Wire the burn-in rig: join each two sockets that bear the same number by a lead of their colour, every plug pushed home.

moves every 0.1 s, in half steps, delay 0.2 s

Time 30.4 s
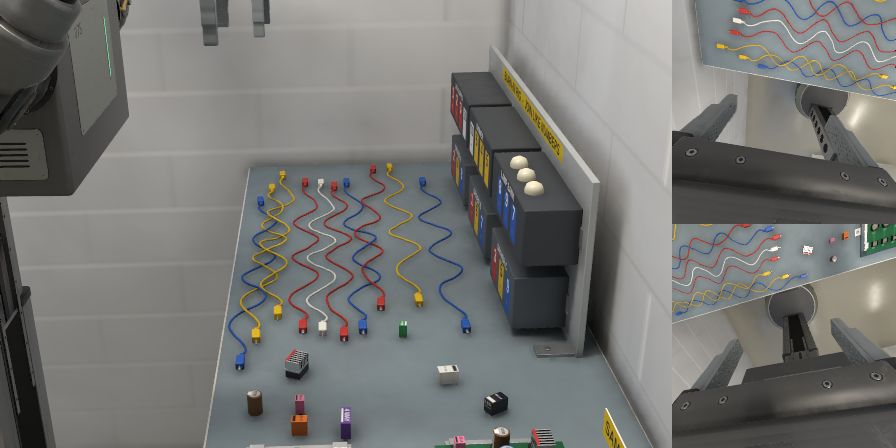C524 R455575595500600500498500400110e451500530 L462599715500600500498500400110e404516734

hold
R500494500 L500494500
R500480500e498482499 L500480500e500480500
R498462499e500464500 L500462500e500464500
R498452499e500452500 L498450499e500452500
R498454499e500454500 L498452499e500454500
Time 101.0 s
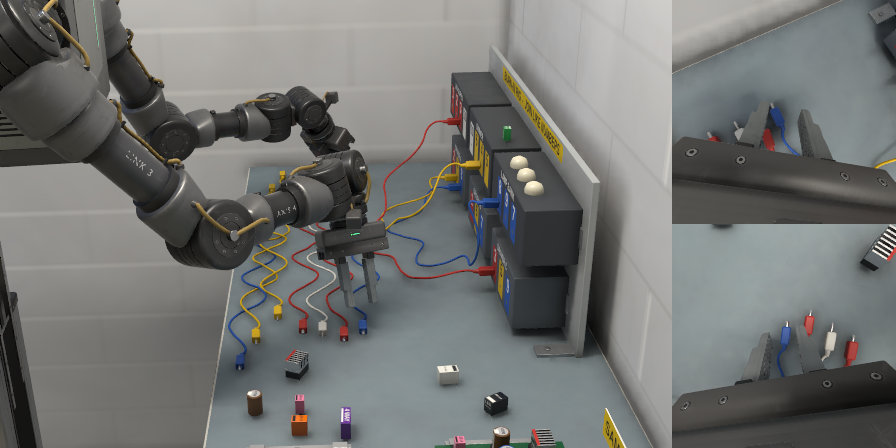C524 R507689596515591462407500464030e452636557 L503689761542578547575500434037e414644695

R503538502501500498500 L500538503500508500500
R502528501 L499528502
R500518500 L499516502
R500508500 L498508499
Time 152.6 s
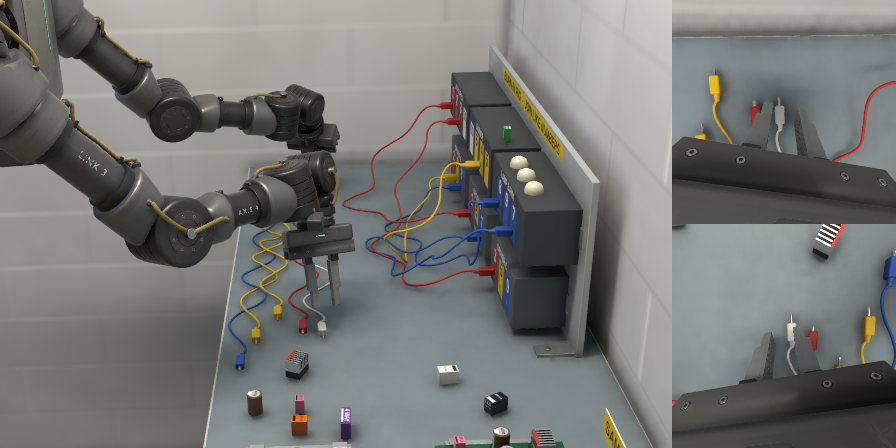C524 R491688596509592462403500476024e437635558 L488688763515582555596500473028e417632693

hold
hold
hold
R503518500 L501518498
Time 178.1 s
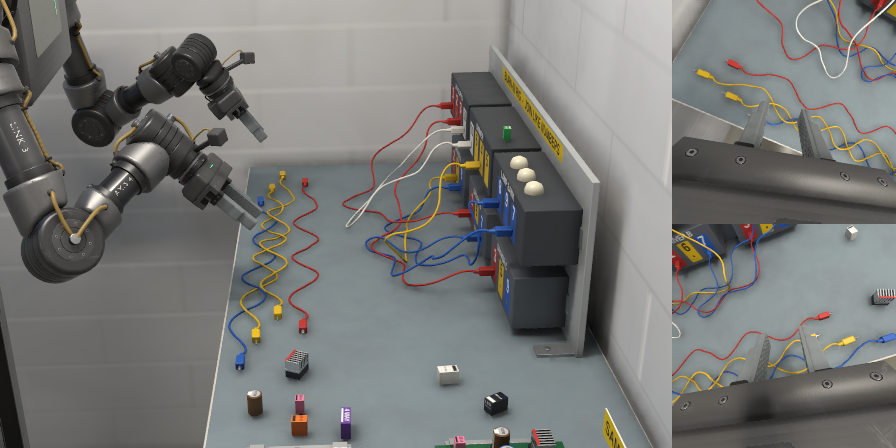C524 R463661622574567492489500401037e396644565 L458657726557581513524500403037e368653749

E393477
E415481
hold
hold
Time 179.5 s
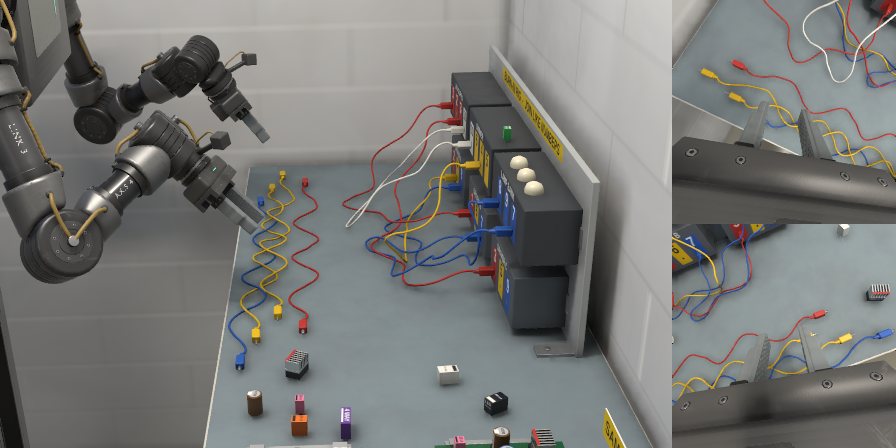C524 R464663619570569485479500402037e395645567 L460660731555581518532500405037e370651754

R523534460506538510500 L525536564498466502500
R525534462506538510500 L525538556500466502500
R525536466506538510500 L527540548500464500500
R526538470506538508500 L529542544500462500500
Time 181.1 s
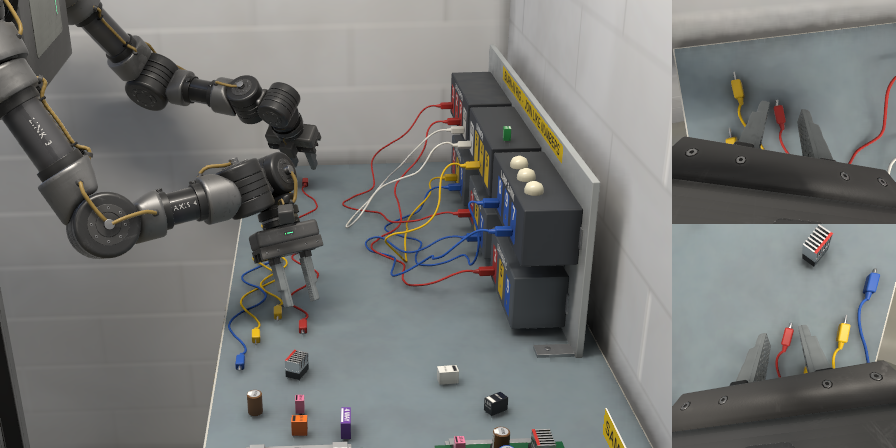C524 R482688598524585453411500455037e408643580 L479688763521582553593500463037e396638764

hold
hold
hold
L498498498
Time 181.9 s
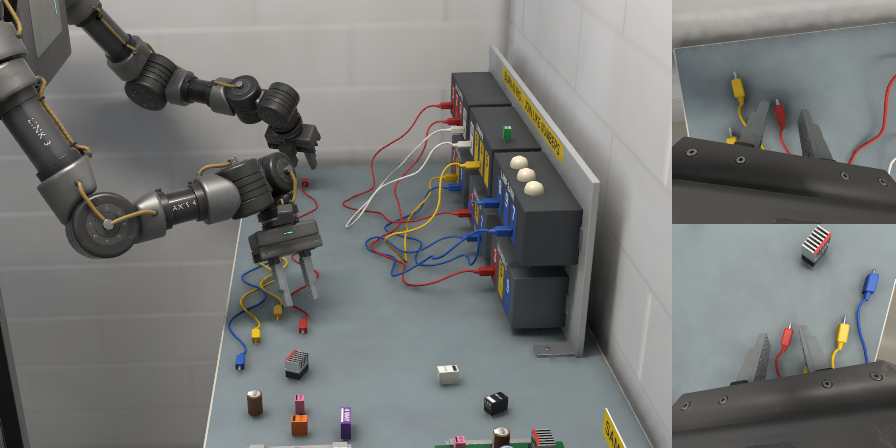C524 R482688598524585453411500454037e408643579 L479688763521582553593500463037e396638764

hold
R500520500 L500520502
R500538500 L502538504
R502546500 L502544502
R502538500 L502536502500500498500
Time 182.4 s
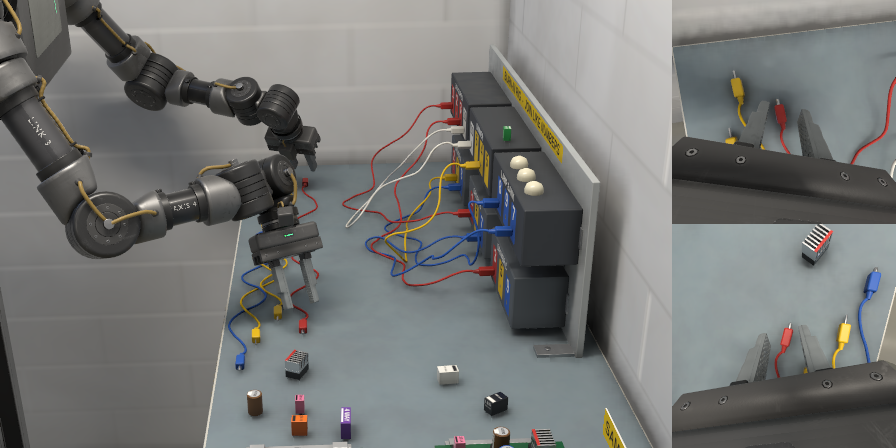C524 R482692598524585453411500454037e408642578 L479692763521582553593500462037e396638764

R500528500 L500528500
R500516500 L498518500
R500508500
L500502500
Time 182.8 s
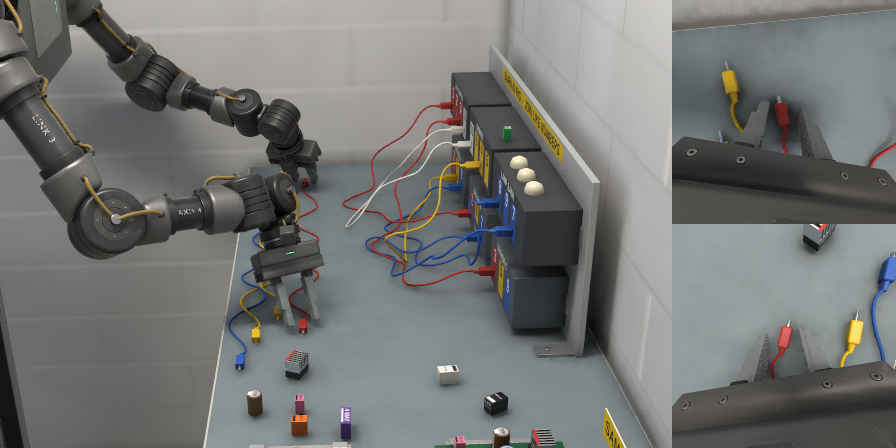C524 R482698598524585453411500454037e410641577 L479698764522582553593500463037e396638763

hold
R500500500500500500463 L500500500500500500463
hold
R498498500
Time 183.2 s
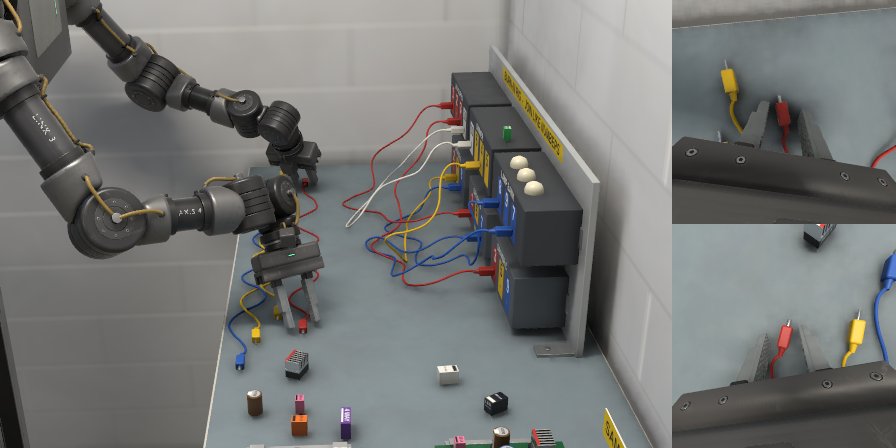C524 R482698598524585453411500454037e410641577 L479698764522582553593500463037e396638763

hold
hold
hold
hold
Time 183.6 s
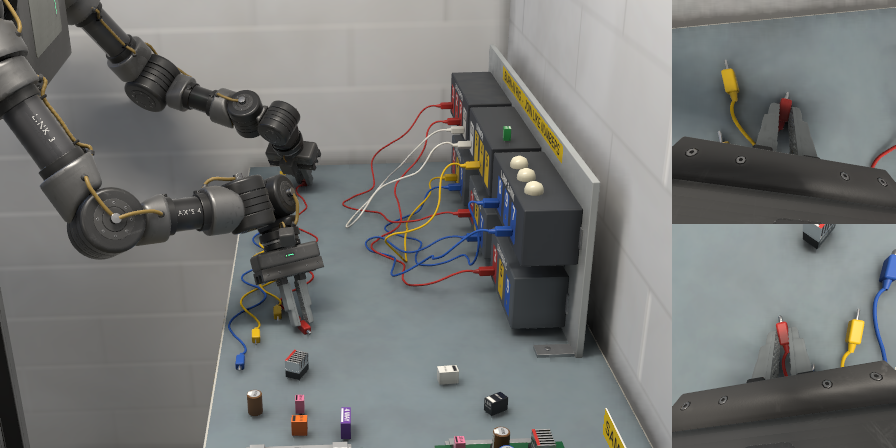C524 R482698598524585453411500454013e410641577 L479698764522582553593500463013e396638763

R500500500
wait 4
R500480500 L500480500
R500460500 L500460500500502500500
R500444500498494500500 L498442496502508500500
R498438498496488498500 L496436494502514500500
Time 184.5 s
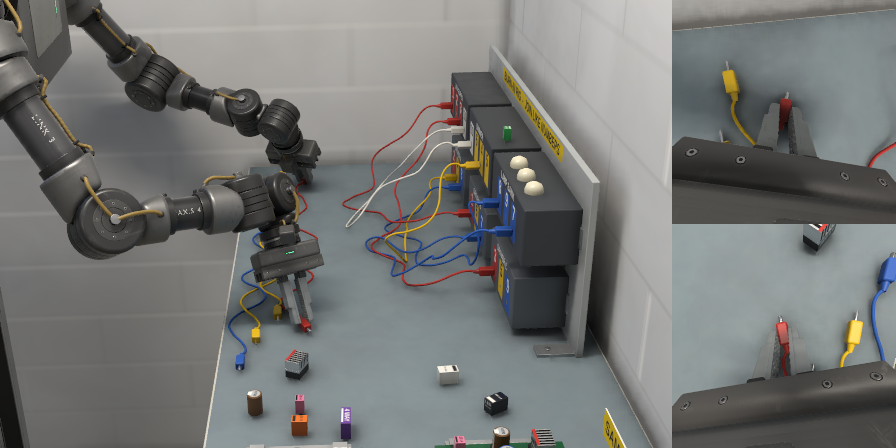C524 R482695598524585453411500454013e409642578 L479694764522582553592500462013e396638764

R498432494492478496500e486508498 L496430488502524500500
R498432492490472494500 L496428484502530500500
R500432492490468492500 L494430482502536498500
R500434492490468492500 L496430484502536498500
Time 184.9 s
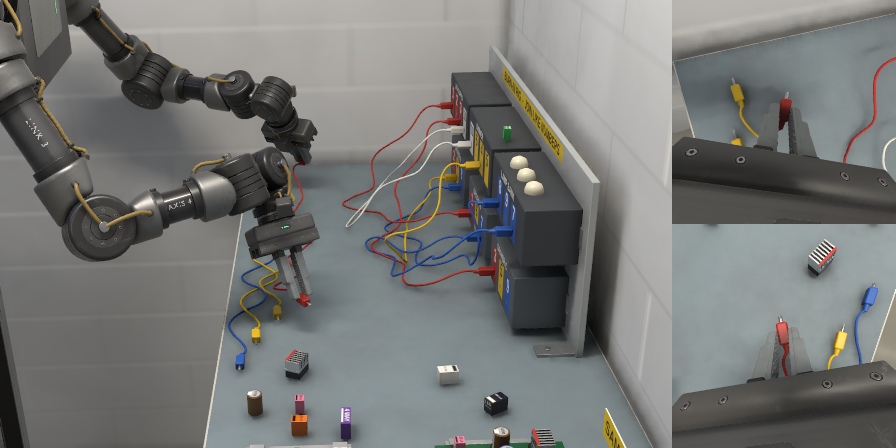C524 R482681597533582454418500442013e406643577 L478681761530581550586500448013e392638768

R500432492490468492500 L494430482502538500500
R500432492490468492500 L496428480502536500500
R500434492490468492500 L494430480500536498500
R500436492492468490500 L496432482500536498500e479534444
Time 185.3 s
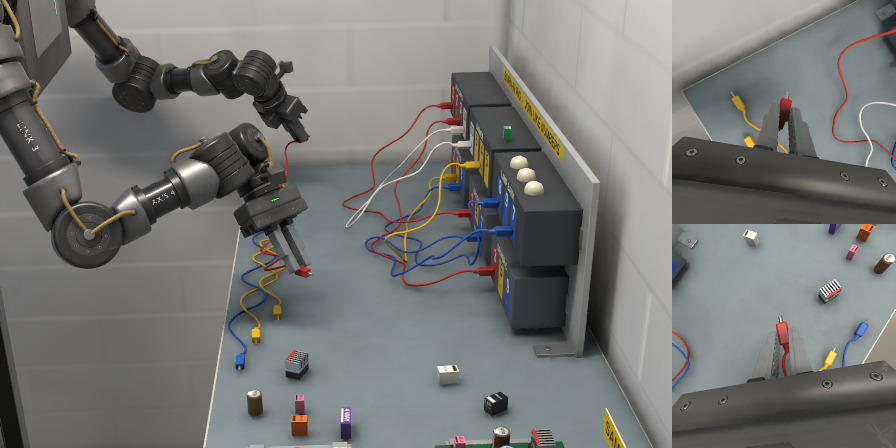C524 R482668595548577458433500425013e402644573 L477667758543580541569500428013e386641767

R498444492494472490500 L496440484502532498500e487532438
R498456494496478492500 L496452488502524498500
R500474496496488496500 L498474494502512500500
hold
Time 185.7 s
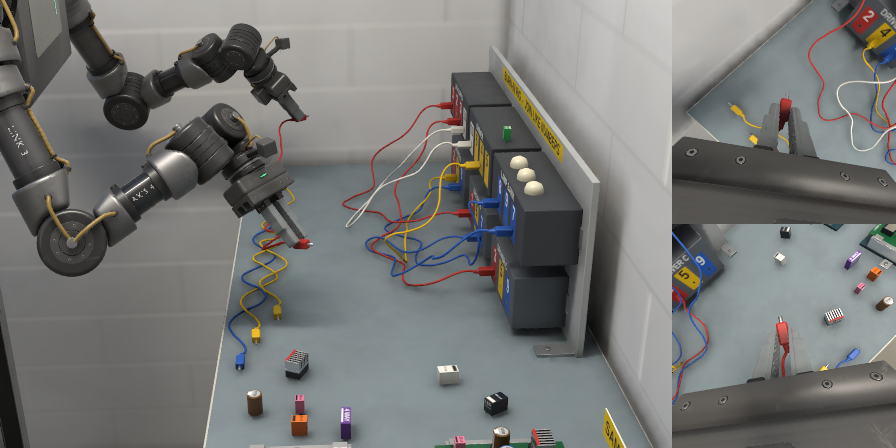C524 R481656594560572465449500414013e398646570 L476654754552580531552499414013e383648755

L502500502
hold
hold
B502500501
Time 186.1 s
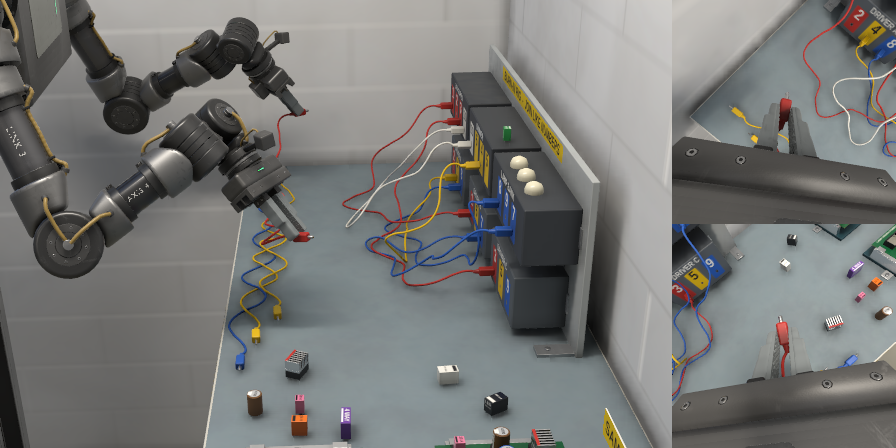C524 R482655594561571465451500413013e398646570 L477653754552580530550500414013e383648754

B510500505
L502500500500502500500 B523500511
L506504502 B537501518
B549501525
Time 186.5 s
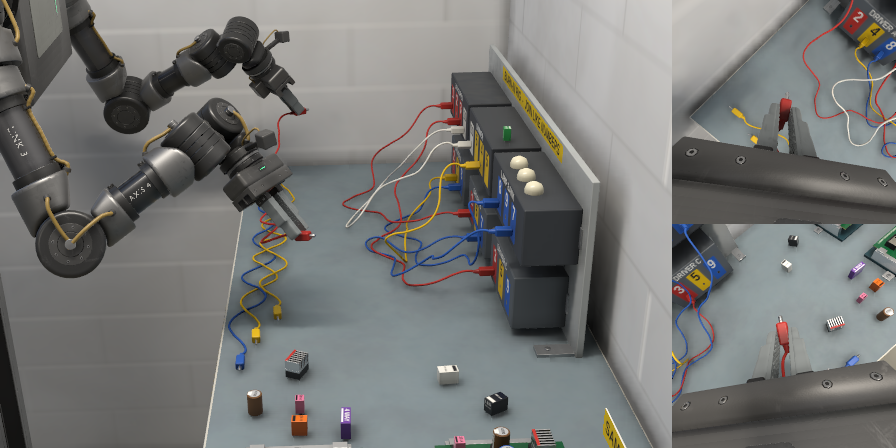C524 R485654595562571466452500412013e402646571 L478652755552579531551500414013e386648755

R512506504 B558502528
L504504504 B563502530
B565502531
B564502529
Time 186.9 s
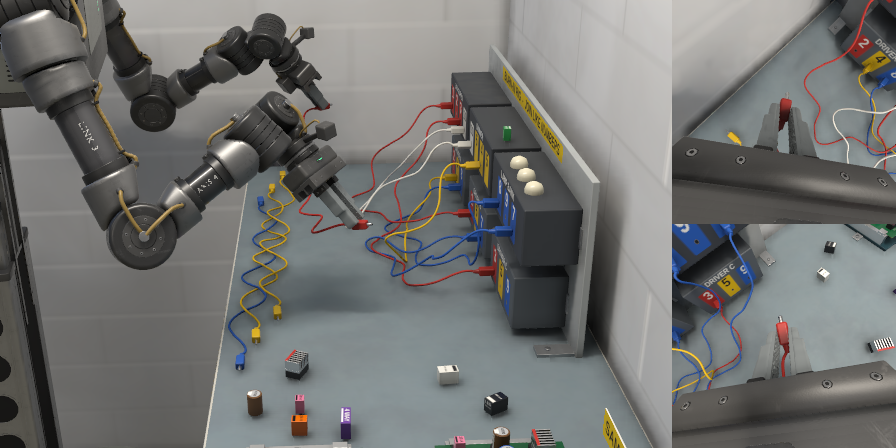C524 R514655609564571471459500409013e432646579 L494653769549580535557500418013e401648760

L498498500 B561502528
B553501525
B542501519
B530501514
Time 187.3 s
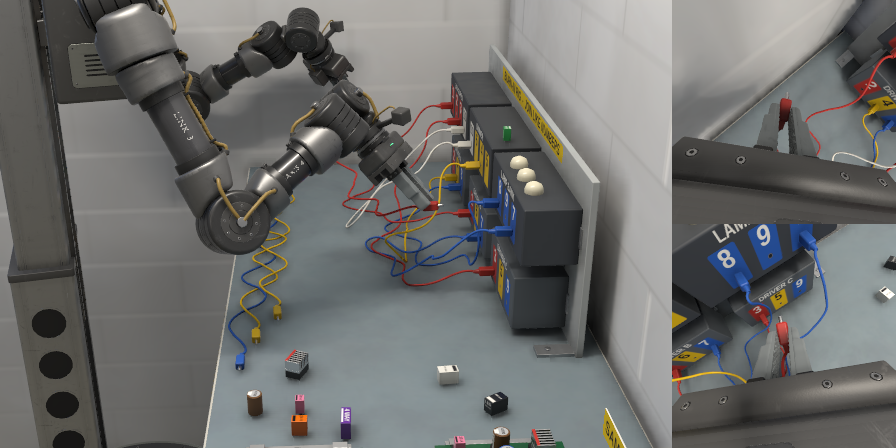C524 R542655626566571476466500406013e463646589 L510654784546580538563500423013e417648767

R491494496 L491494496 B517501508
L493494496
hold
hold
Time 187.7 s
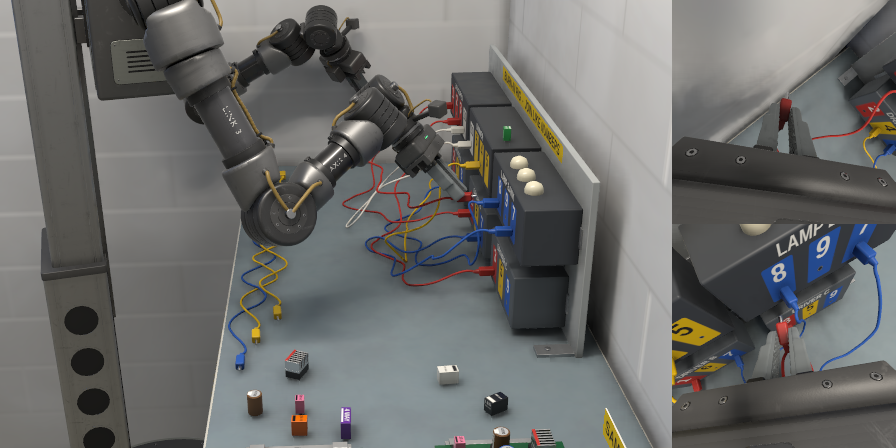C524 R551655633567571478469500405013e473646593 L515654789545580539566500425013e423648770

hold
hold
hold
hold
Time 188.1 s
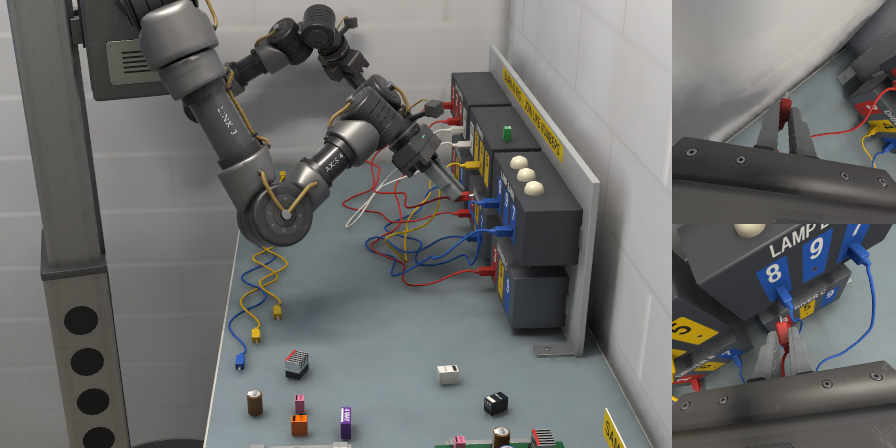C524 R551655632567571478469500405013e473646593 L515653788546580539565500424013e423648770

hold
B500500500
hold
hold
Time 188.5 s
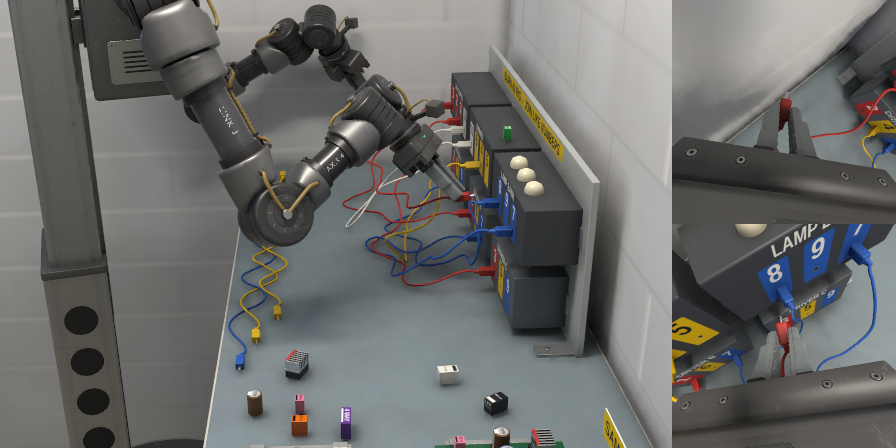C524 R550655632567571478469500405013e473646593 L514653788546580540565500424013e423648770

hold
hold
R487494524506494501500 L509514477500512502500
R473490551510486502500 L518530453498524502500
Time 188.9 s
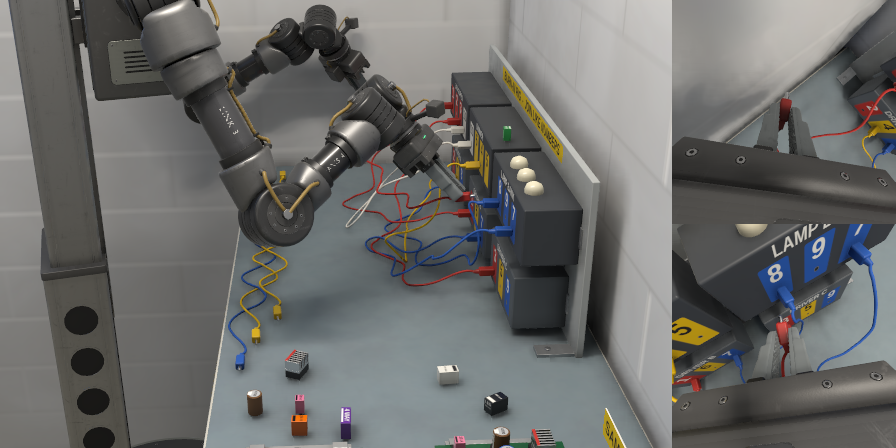C524 R551655632567571478469500405013e473646593 L515653788546580539565500424013e423648770

R462488574514480503500 L527544432497534503500
R458488581516476503500 L532548427499538504500
R462490584515476505500 L538554426501540504500
R468494583515478505500 L545558432501538504500
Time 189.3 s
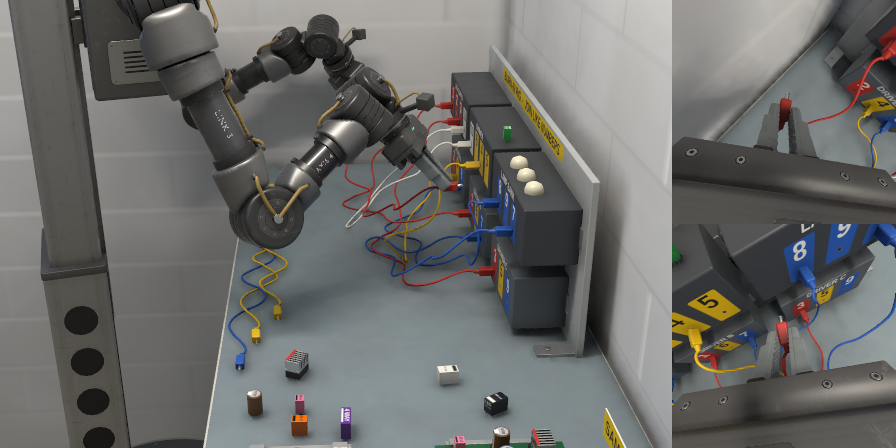C524 R544653645567574493481508402013e466650602 L520661777551581529548501412013e423651762

R477502581513480507500e474510564 L560566439505536503500
R485510581510480508500e481506561 L571574446510536502500
R489516579510480508500e486502558 L573578454512536503500
R492516578510480508500e489500553 L573578454510534502500
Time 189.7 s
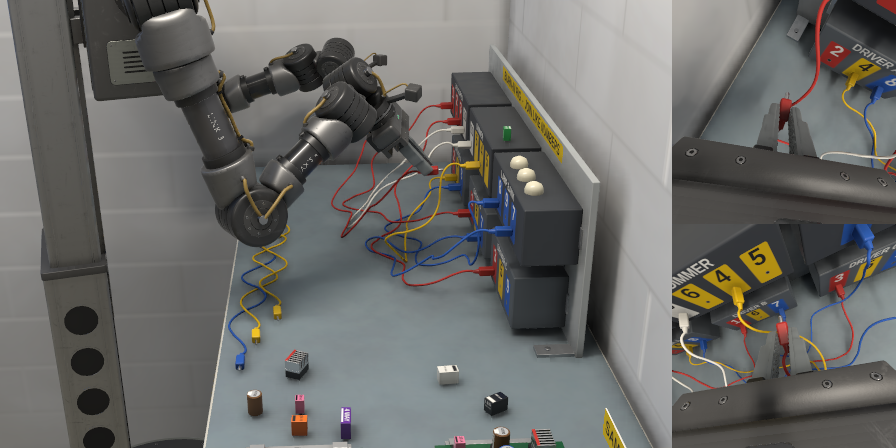C524 R539653661563577509495516401013e461652615 L531674764554582519524506403013e428648765

R490512565509482508500 L564566460510530500500
R494508550507486506500 L549550470509524498500
R494504527 L528528483
R498502512
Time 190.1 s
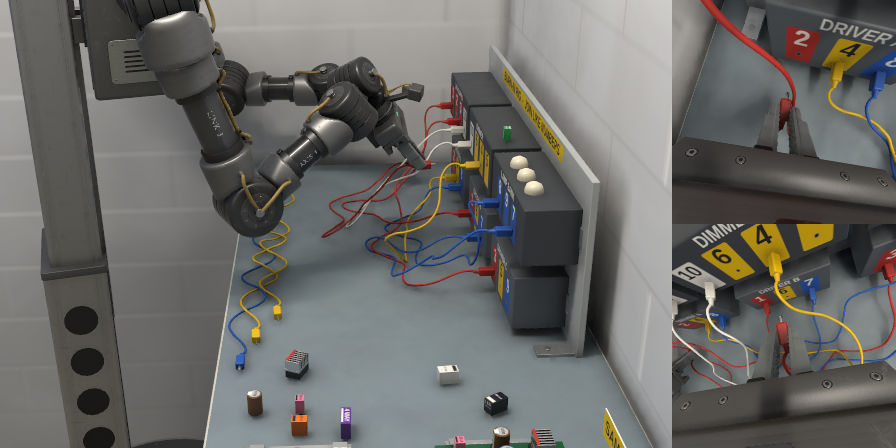C524 R537656675557579521505522403013e459652624 L544688756557581513504513401013e438643769

hold
R500500500500500502500 L498498500500500500500
hold
hold
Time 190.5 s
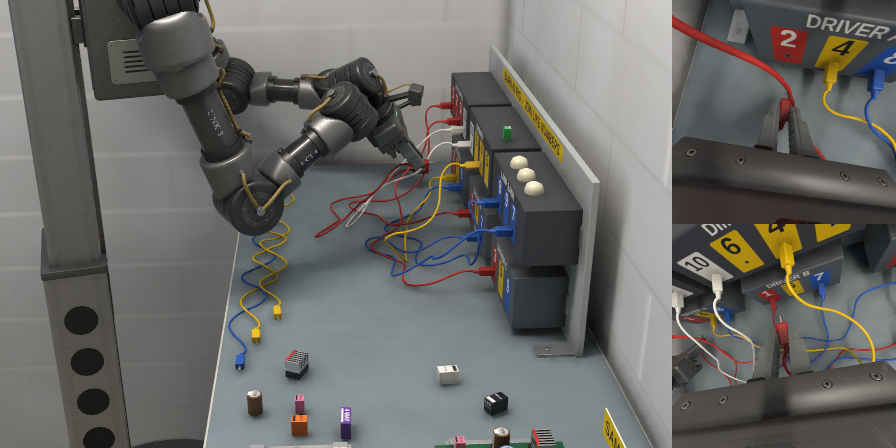C524 R537656676557579522506523403013e459652625 L545689756558581512502514401013e439642768

hold
L529500506
L555500512
R500500498 L559498513
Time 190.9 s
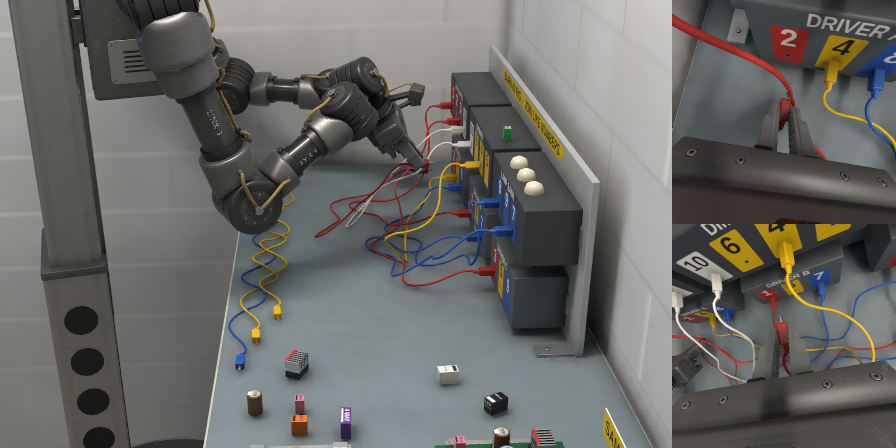C524 R537656677556580522506522403013e459652626 L547689756558581512502514401013e440642768

L541500507
L528500504
L520498502
L516498501
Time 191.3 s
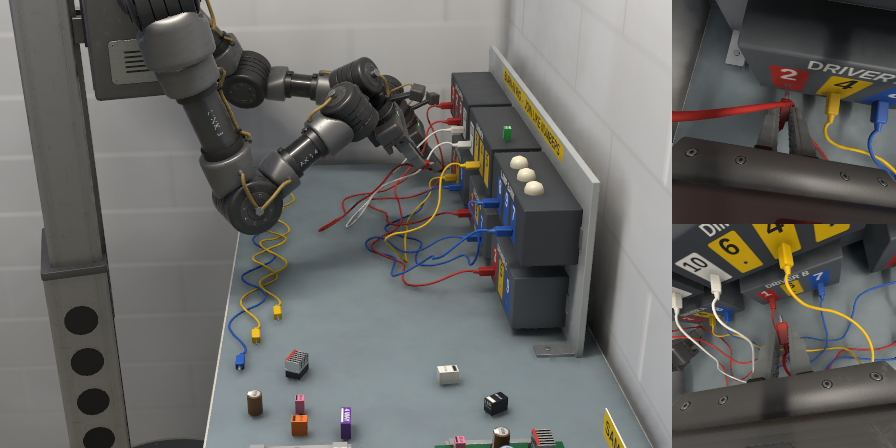C524 R537656676556580522506523403013e458652626 L557689758558581512502514401013e449637766

L516498499
L515500499
hold
hold
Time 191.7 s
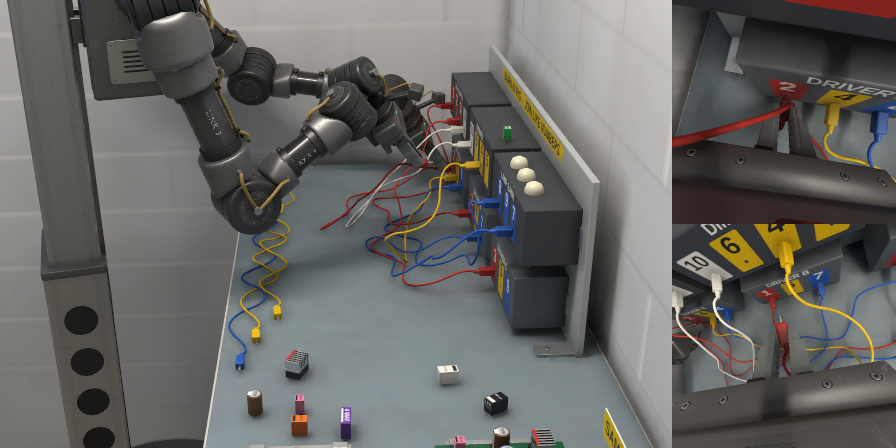C524 R537656676556580522506522403013e458652626 L559689758557581512502514401013e452636765

hold
L518500500
L529500500
L531500500
L525500499
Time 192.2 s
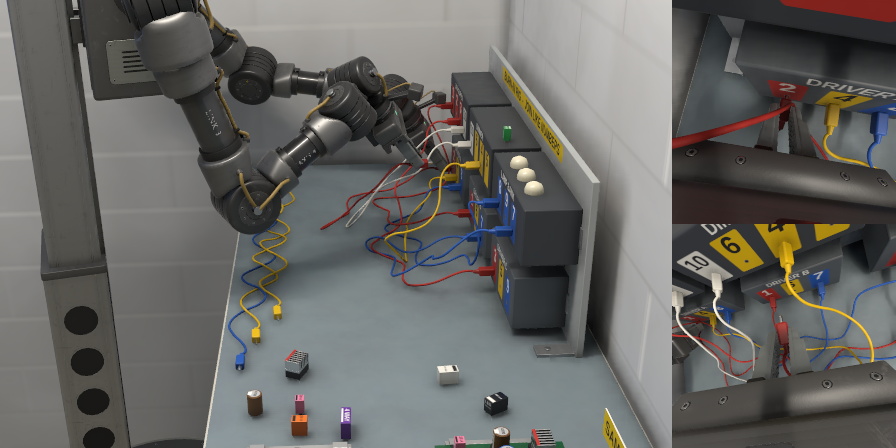C524 R536656676556580522506522403013e458652626 L559689758557581512502514401013e454634764

L526500502
R508504502
hold
R508504500 L527500500
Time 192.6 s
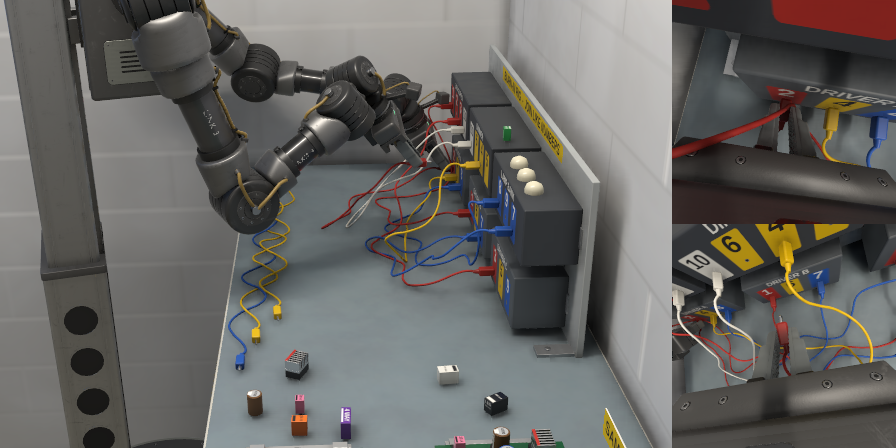C524 R536655676556580522506522403013e458652626 L560689758556582512502514401013e455634763

R508504502 L524500501
hold
hold
L514500501
L504500499499502494524
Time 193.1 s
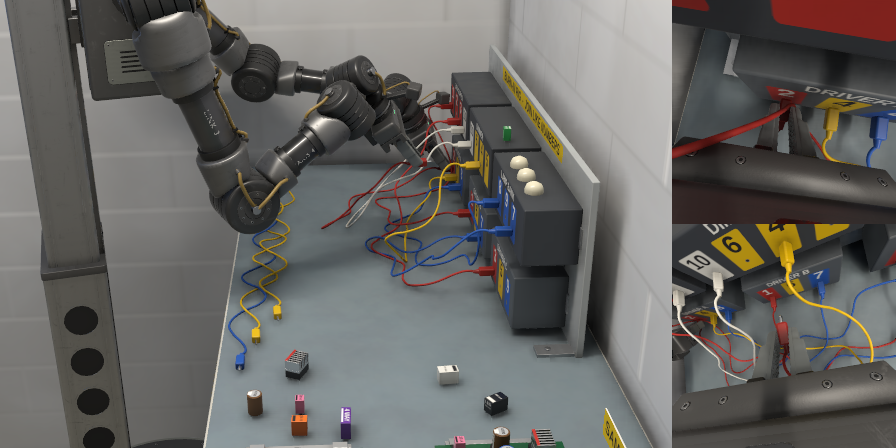C524 R536655676556580522506522403013e458652626 L560689758556582513502514401013e455634763

L502500498
hold
L498498500500500498500
L495496503
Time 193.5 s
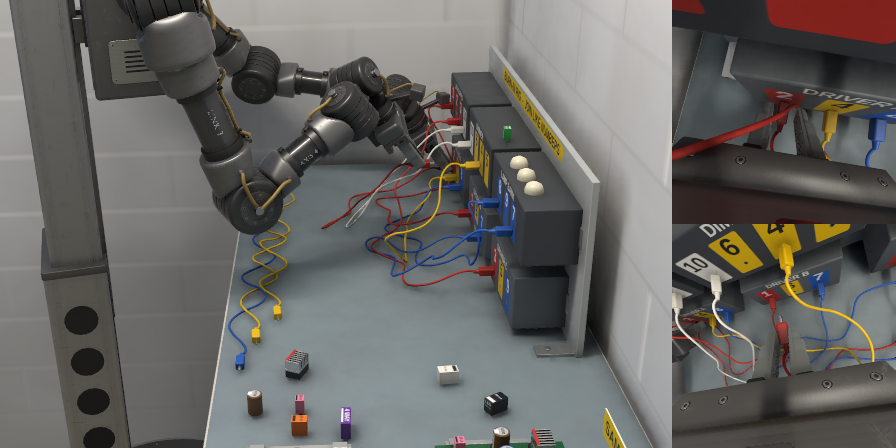C524 R537656676556580522506522403013e458652626 L561690758557581512501514401037e453635764

hold
hold
L502502500
L502500498
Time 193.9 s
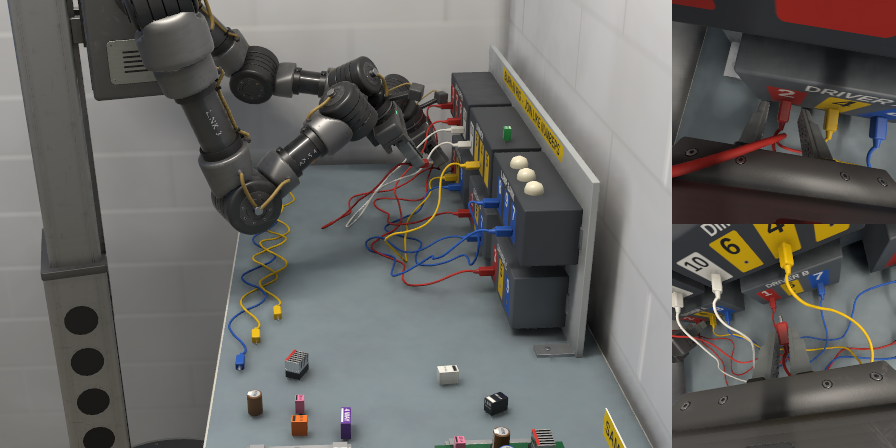C524 R537656676556580522506522403013e458652626 L560689758558581512502514401037e453635764

L501500496
hold
hold
L488482497
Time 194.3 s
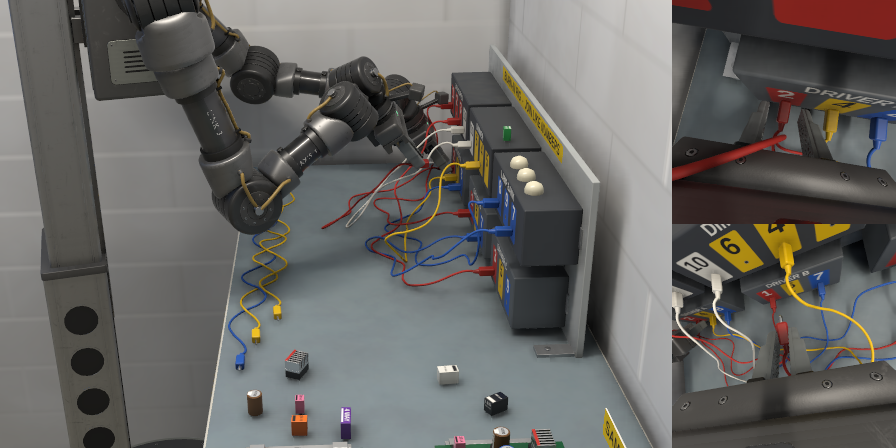C524 R537656676556580522506522403013e458652626 L560689758558581512502514401037e453635764

R501500506 L475464495
R500500531506500499500 L459458493498500500500
R498498557514500501500 L447466491
R499496590522500503500 L435478486496500499500
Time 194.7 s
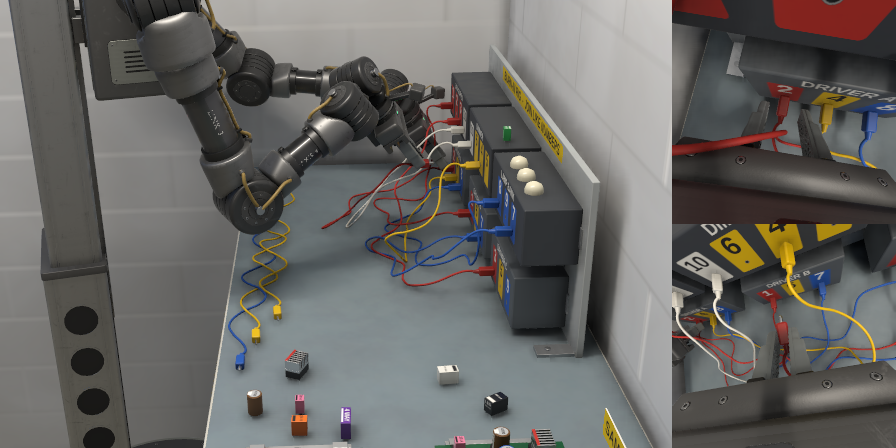C524 R537656679556579523506524403013e460652625 L556684757558581512502513401037e448638766

R502496615526500503500 L430486485495502497500
R504496626528500504500 L427492487493502496500
R502496627530500504500 L429492487
R503496628530500504500 L436494493494500499500
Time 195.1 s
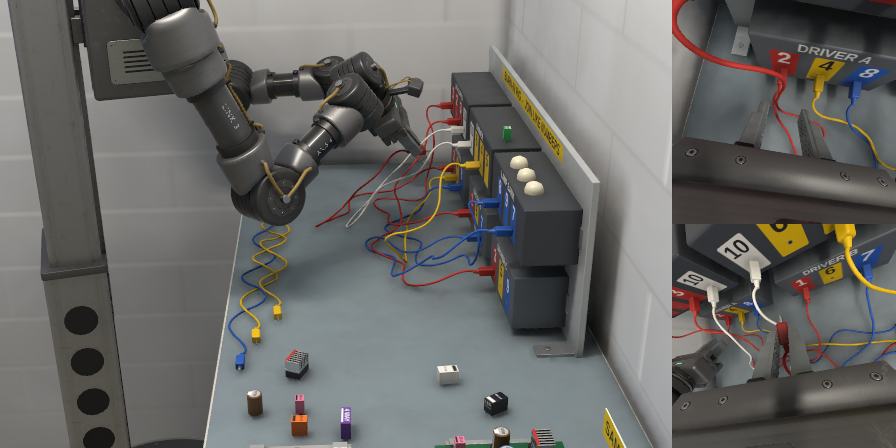C524 R538655699555576535505539408013e472647624 L542680754559580508501510400037e435645766

R510498625528500502500e571454521 L444494502494500499500
R518498625528500502500e558456537 L454498515493502496500e454518496
R523498623528500502500e540460553 L462500525493502496500
R522496625530500502500e522464568 L467502532
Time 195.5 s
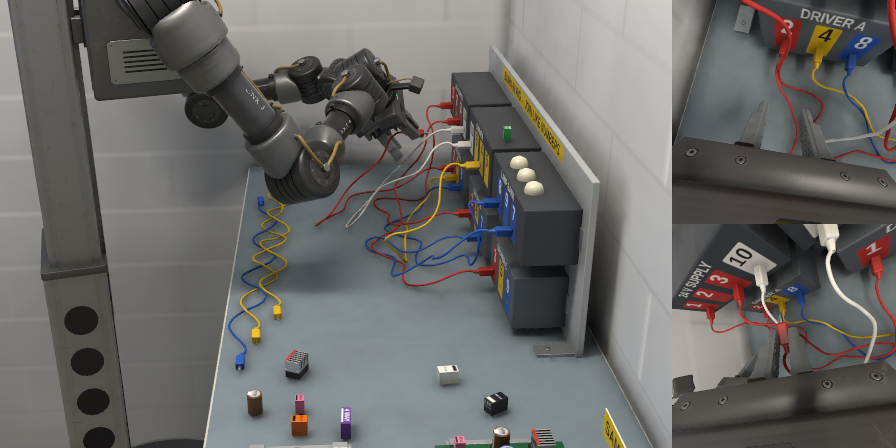C524 R540655725554569549503556417013e486638629 L530679754561579505500506400037e424650764

R523496623528500502500e513464574 L467502530494500499500
R519496604524500501500e505470571 L472502525494500499500
R515496581520500500500e500476559 L478500518
R509496545512500501500 L488500510498500500500
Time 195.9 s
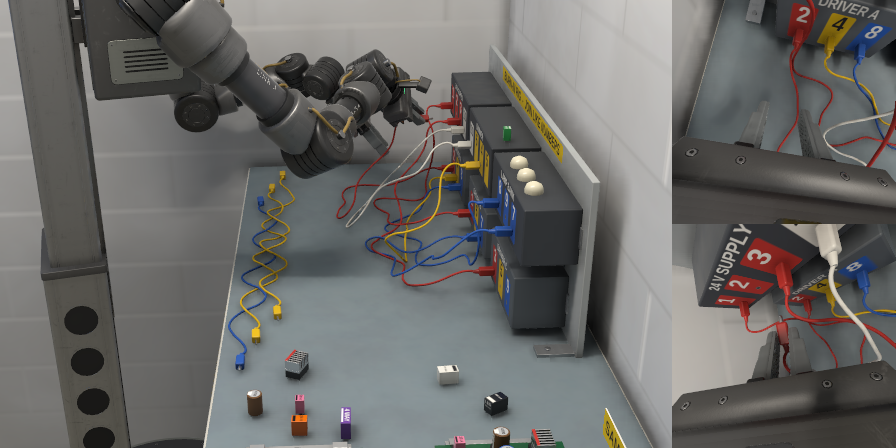C524 R544655749553560560502570429013e489631643 L524679760562578501500501400037e418651764

R503498517
hold
L500498498
hold
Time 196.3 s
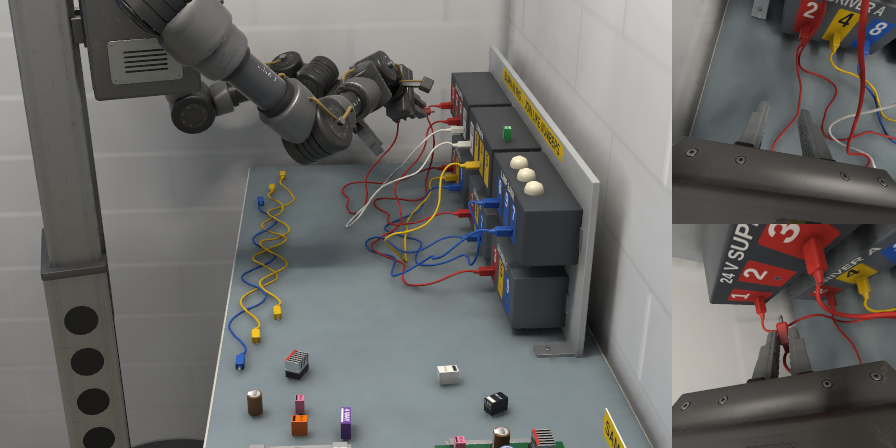C524 R545655754552557563502574432013e489630647 L522679762562578500500500400037e416652764

hold
hold
R525502497
R548504494
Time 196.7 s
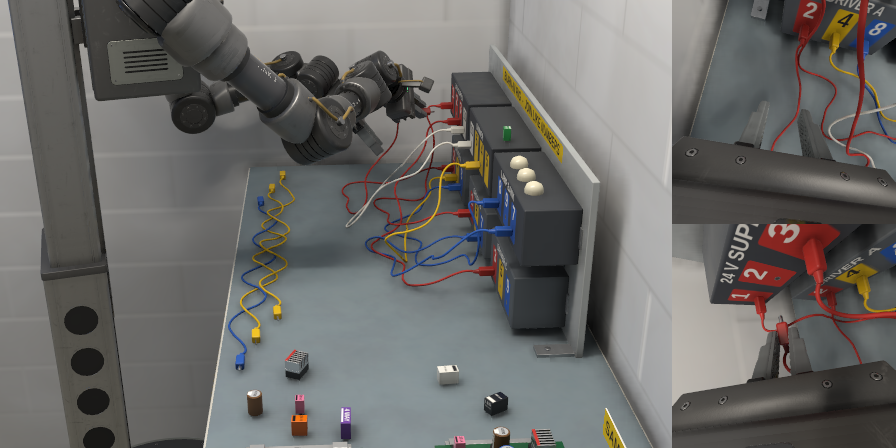C524 R545655754552557563502574432013e489630647 L522679762562578500500500400037e417652764

R553504493500500502500
R540504496
R529500500
R520498500
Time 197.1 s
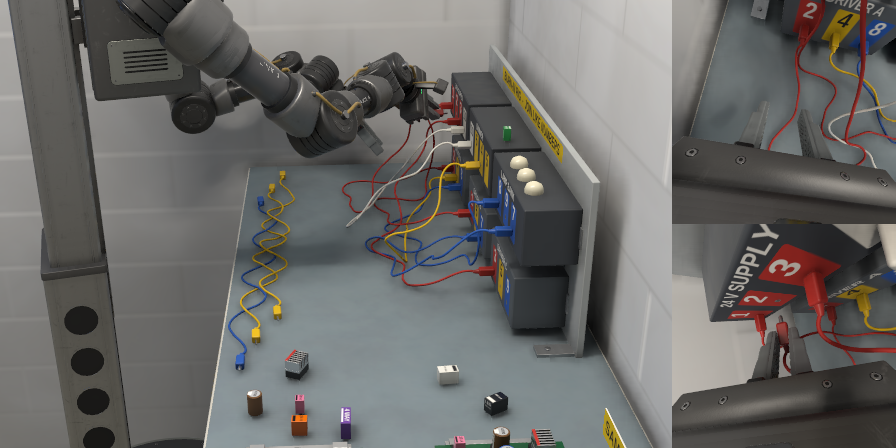C524 R555656753552558563501574432013e491626649 L522679762562578500500500400037e417652764

R518498500
R518498500
hold
hold
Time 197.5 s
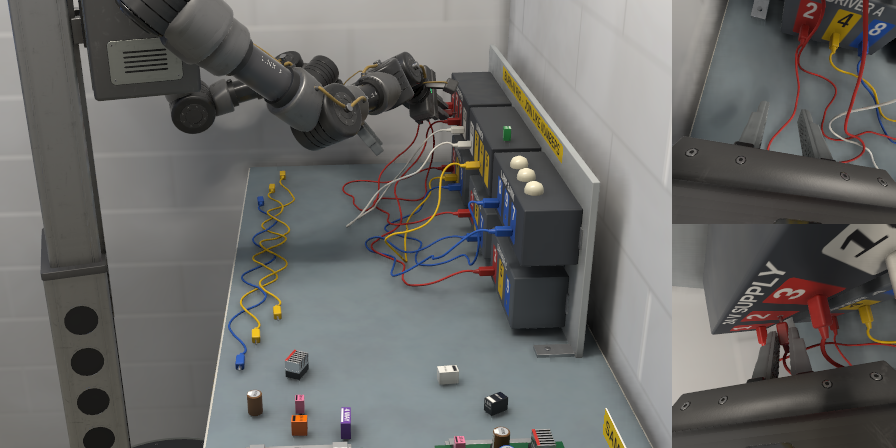C524 R558656754552558563501573432013e493624651 L522679762562578500500500400037e417652764

hold
R516500499
R527500500
R529498500
R526500502
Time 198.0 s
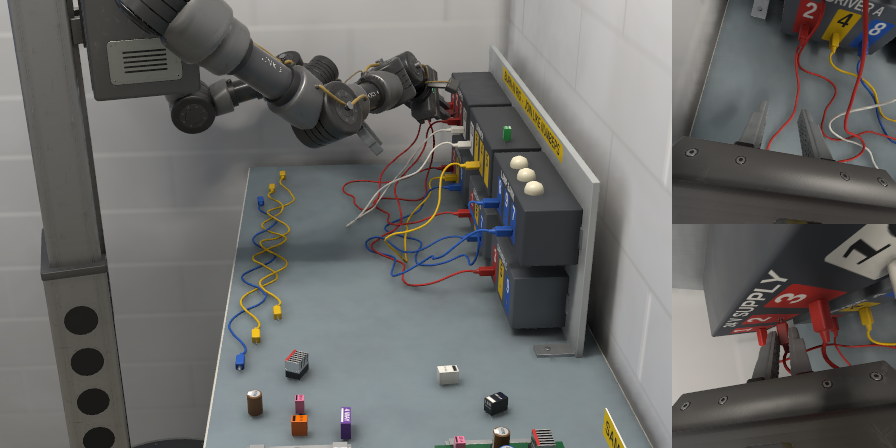C524 R559656754551558563501573432013e494623652 L522679761562578501500500400037e417652764

R522498501
hold
hold
R512498501
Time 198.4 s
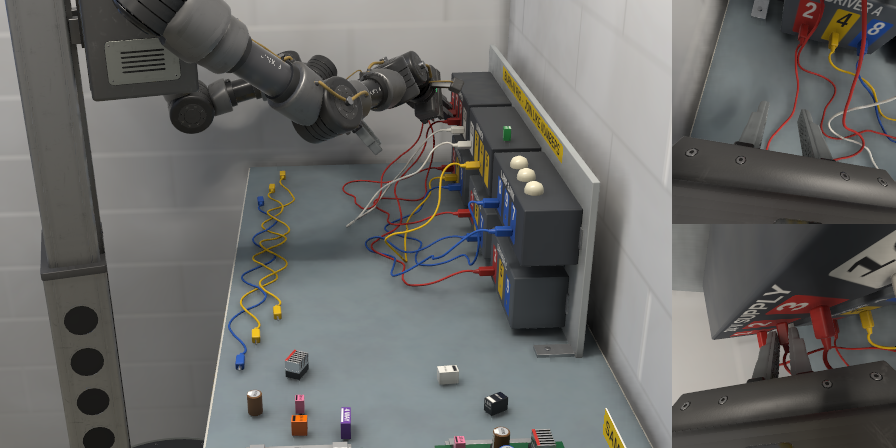C524 R560656754550559564501573432013e494622652 L521679761562578501500501400037e416652764

R504500501502502498524
R502500500502502498500
hold
R498500500
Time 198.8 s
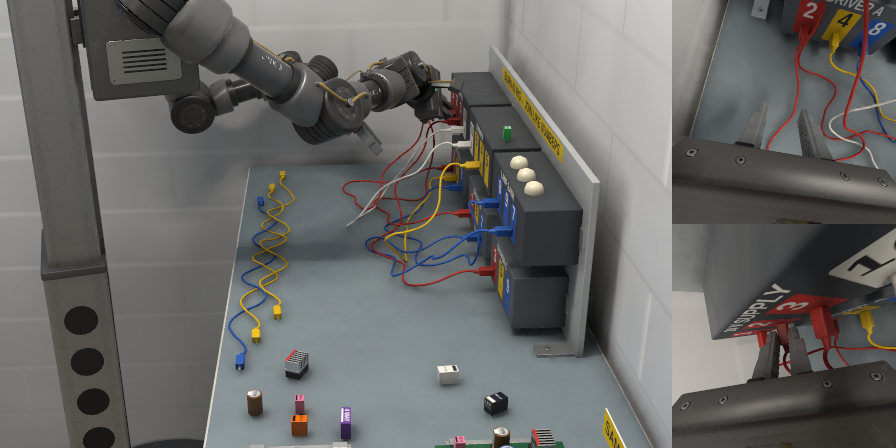C524 R560656754551558564501573432015e494623651 L522679762562578500500500400037e417652764

hold
hold
hold
hold
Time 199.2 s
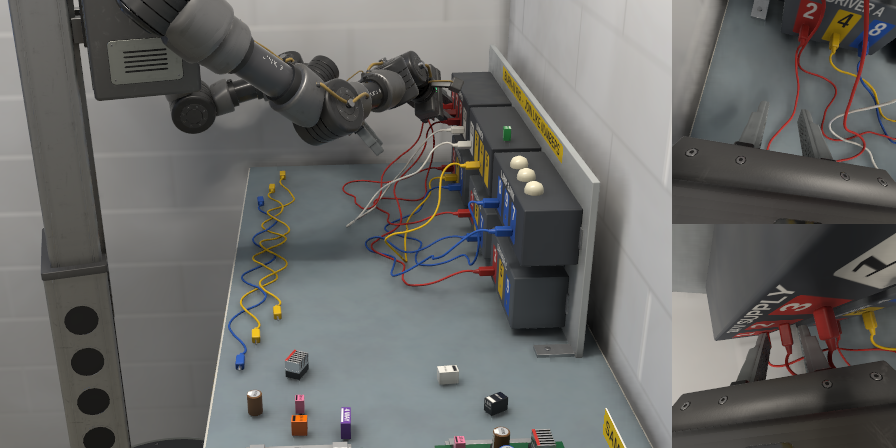C524 R560655754551557564501574432036e493623652 L522679762562578500500500400037e417652764

hold
hold
R482486480e502516470 L500500500500500498500
R458470465500502500500
R428470462500502498500 L500502500501500496500
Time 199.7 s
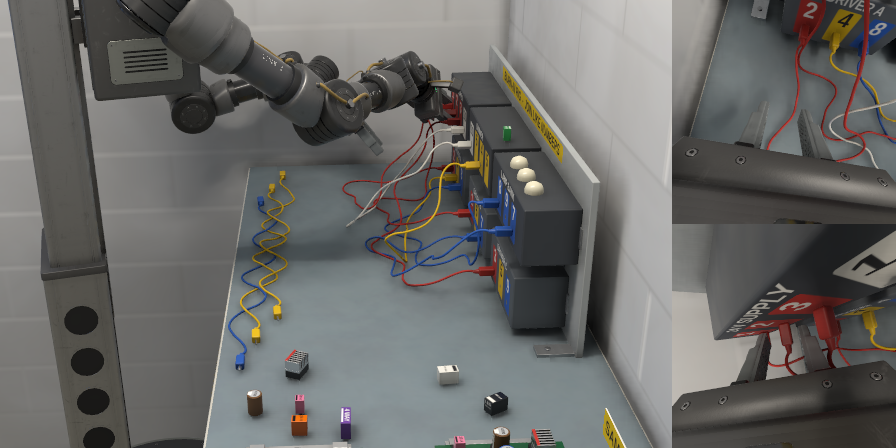C524 R560655754551557564501574432036e494624650 L522679762562578500500500400037e416652764

R409480477500502498500 L498502500500500492500
R431492489
R467496499
hold
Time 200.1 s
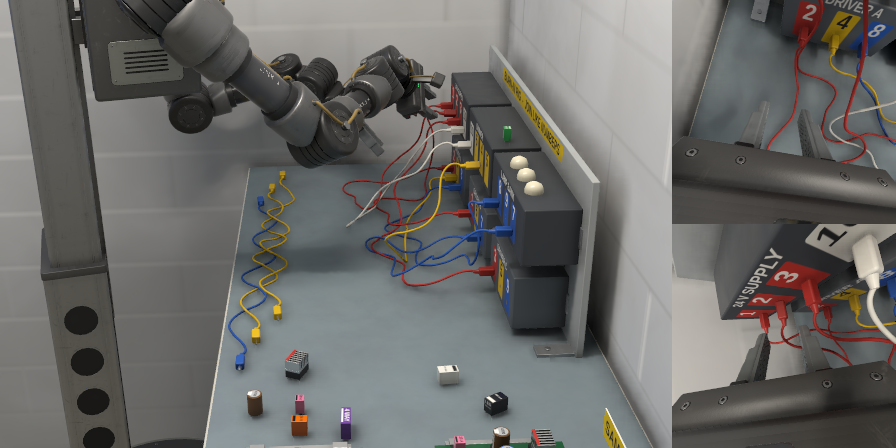C524 R546650747553557563501574433037e489632642 L522680762565576500500500400037e413652766

L504502499
hold
hold
hold
